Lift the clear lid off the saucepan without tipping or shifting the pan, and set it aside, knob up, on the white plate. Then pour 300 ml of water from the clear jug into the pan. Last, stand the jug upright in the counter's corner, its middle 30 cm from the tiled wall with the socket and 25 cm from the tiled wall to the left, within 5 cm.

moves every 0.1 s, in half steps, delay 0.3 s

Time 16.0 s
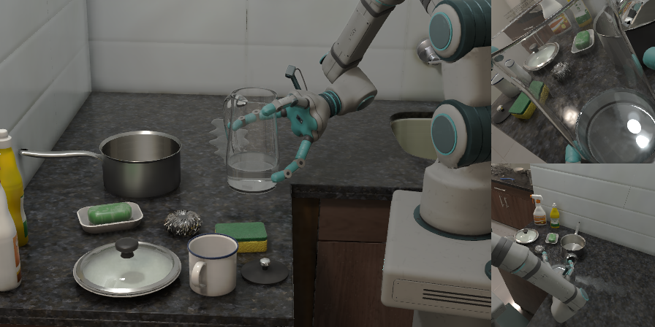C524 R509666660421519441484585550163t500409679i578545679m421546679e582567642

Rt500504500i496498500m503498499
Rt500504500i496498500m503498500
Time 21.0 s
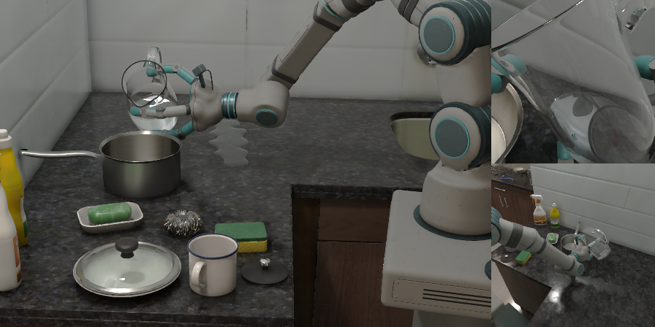C524 R445661695403508524524505597133t500430680i566542680m424530679e566573636

R500498496520498500500
R501496497515500500500
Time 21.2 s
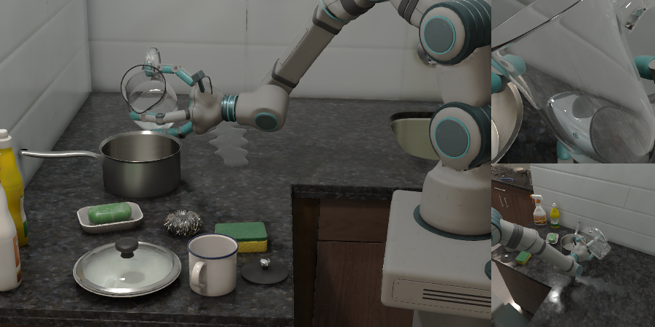C524 R445661694403506525524495597133t500429680i566541680m424529679e565574636

hold
hold
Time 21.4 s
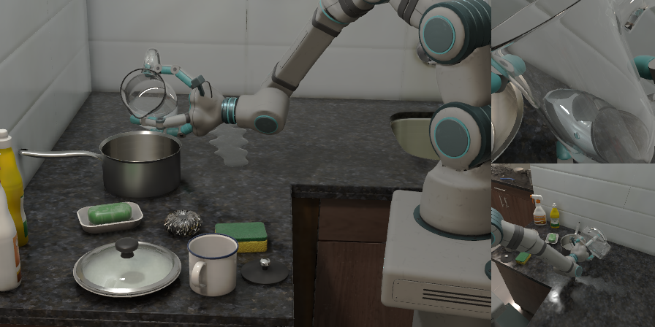C524 R445662693403504524524489597133t500429680i566541680m424529679e565575637

hold
R500492504508500499500
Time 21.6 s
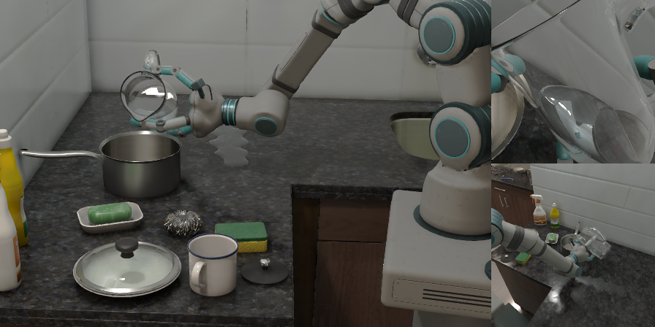C524 R445662693403504525524487596133t500429680i566541680m424529679e565575637

R501488508510500498500
R501488506513500499500
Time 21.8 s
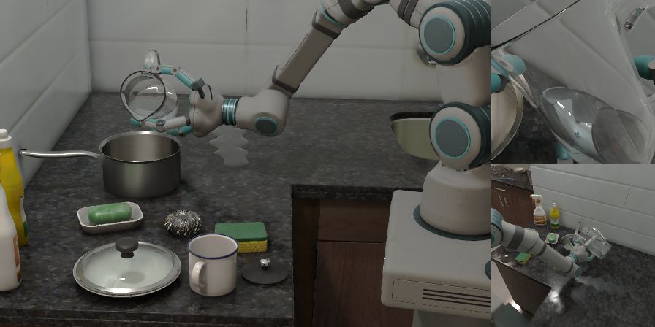C524 R445662693403504525524487596133t500429680i566541680m424529679e565575637

R501492502515500500500t500511499i476484497m535495498
R500496500515500500500
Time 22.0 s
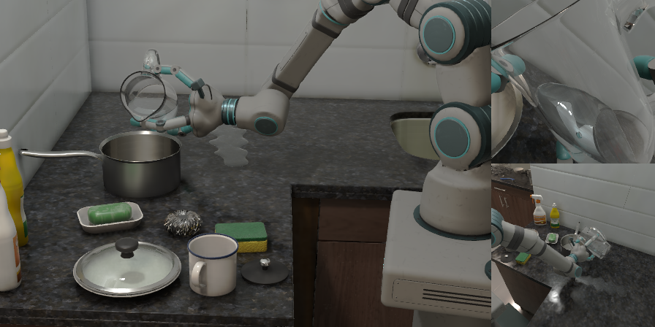C524 R445661694403504525524484596133t500429680i566541680m424529679e565574637

R500494500515500500500t500511499
R500494500517500499500t500510499i476484497m535497498
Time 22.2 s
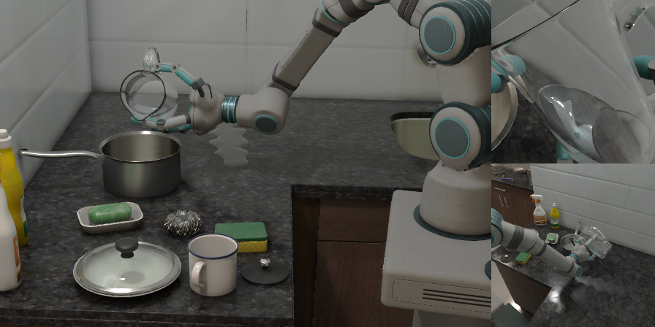C524 R445661694403504525524480595133t500429680i565540680m424528679e565575637

R501494497515500500500m536497498
R501492497513500501500t500512499i473483497m538496498
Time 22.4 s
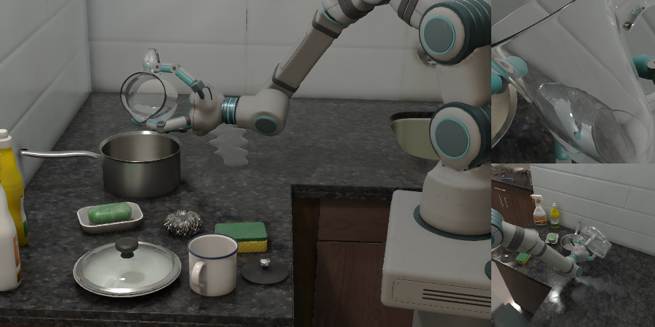C524 R445661694403502525524476594130t500432679i565539679m424526678e565575637

R499490498513500499500t500512499i472484496m538496497
R500490500513500499500
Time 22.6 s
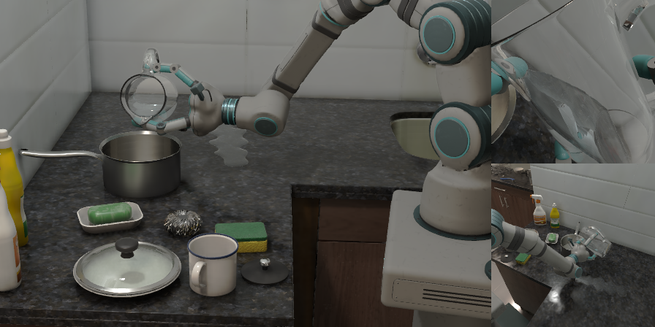C524 R445661694403502525524472593129t500433679i566538679m425526678e565575637

R500490500513500499500i471483496
R500492500511500500500t500512499m539496497
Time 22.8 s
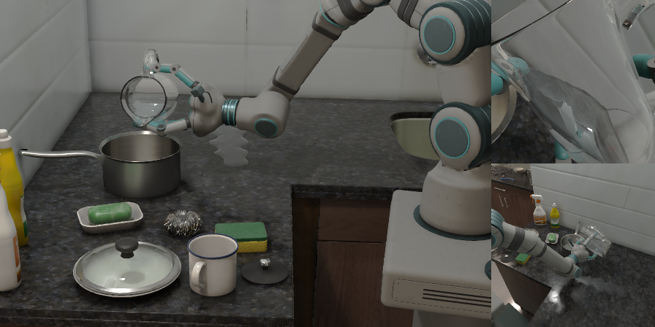C524 R445660694403501525523468592128t500434678i566538679m425525678e565575637

R499490498512500502500
R499492498511500500500
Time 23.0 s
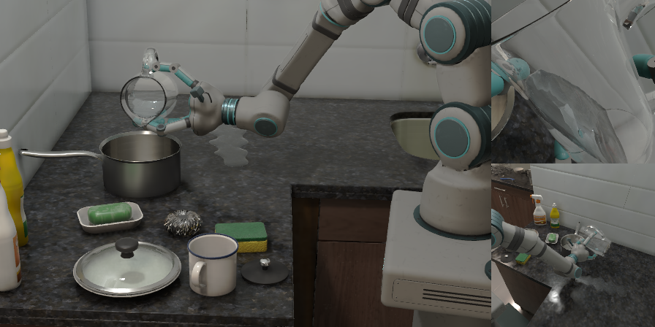C524 R445660694403501525523465591127t500435678i566538679m425525678e565575637

R499490498511500500500
R501490497511500500500
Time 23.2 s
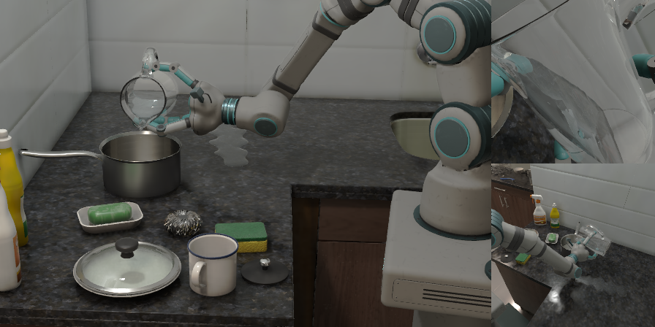C524 R445659694403499525523462589127t500435678i566538679m425525678e565576637

R501490497511500500500
R501490497511500500500
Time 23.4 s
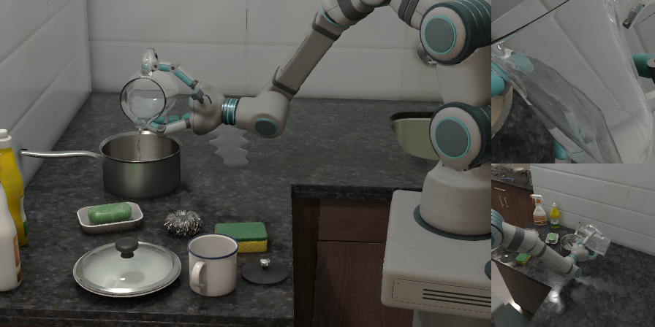C524 R445659694403499525523459588127t500435678i566538679m425525678e565575637

R499490498509500501500
R499490498509500501500
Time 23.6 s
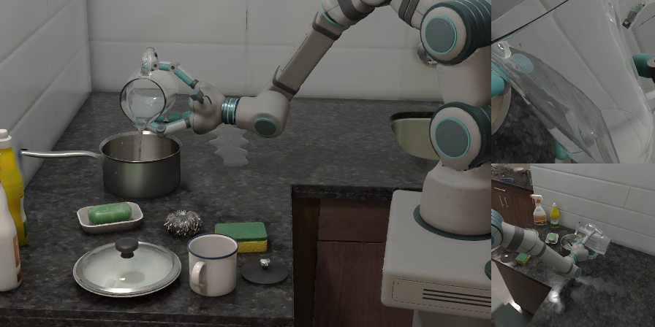C524 R445658693403498525523457587127t500435678i566537679m426525678e565575636

R499490498509500501500
R499490498509500501500
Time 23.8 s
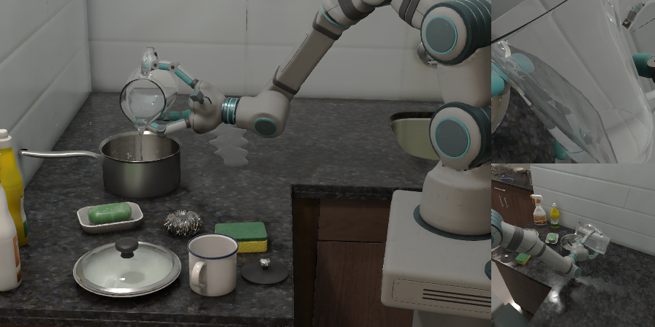C524 R445658693403498525523454586127t500435678i566537679m426525678e565575636

R501492497508500499500
R501492497508500499500
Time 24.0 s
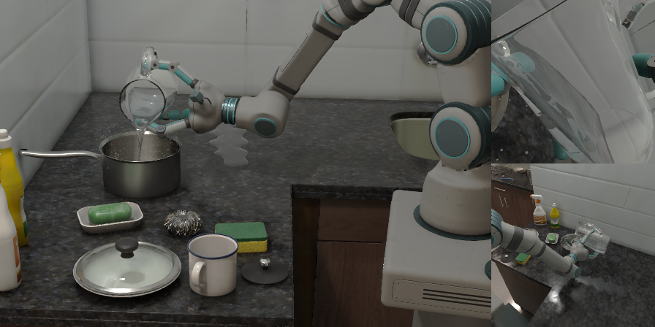C524 R445657693403497525523452585127t500435678i566537679m426525678e565575636

R499492498
R499492498506500499500
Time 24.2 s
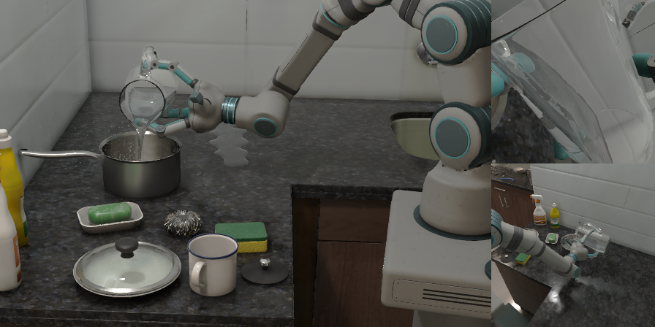C524 R445657693403497525523450584127t500435678i566537679m426525678e565575636

R500492500507500501500
R500494500
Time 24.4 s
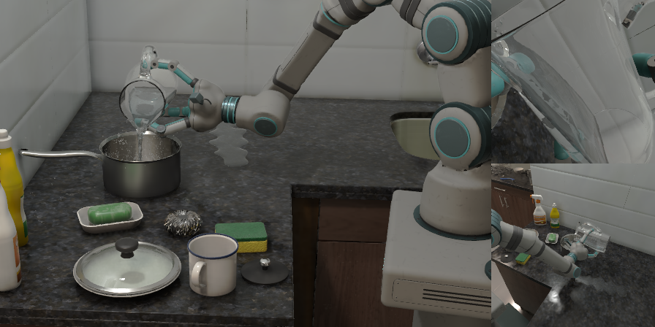C524 R445657692403497525523449583127t500435678i567537679m426525678e565575636

R500496500504500500500
hold
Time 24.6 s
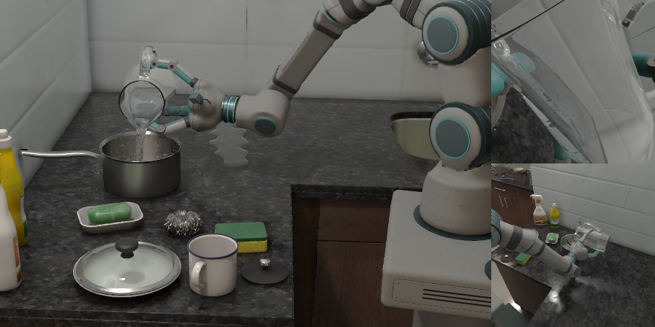C524 R445656692403496525523447582127t500435678i567537679m426525678e565575636

hold
hold
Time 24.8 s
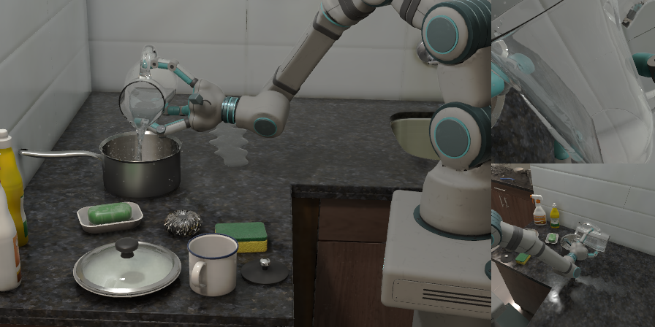C524 R445656692403496525523447581127t500435678i567537679m426525678e565575636

hold
hold
